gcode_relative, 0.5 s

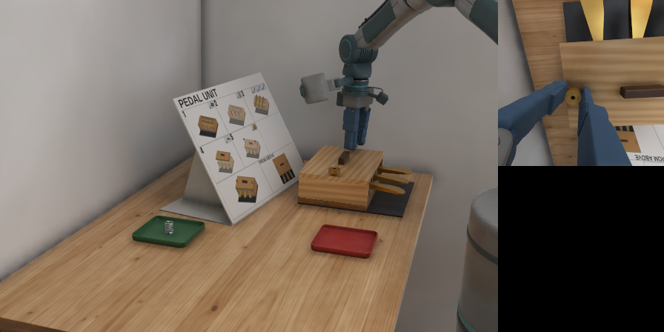R 516 506 97, 0 1 -100, -96 29 0, 24. Base. Camera -1160 123 561, 89 35 -30, 38 -93 2

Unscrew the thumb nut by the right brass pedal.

G91 G1 X4.4 Y-11.9 Z-0.3 A-0.3 B0.0 C63.5 S20.5
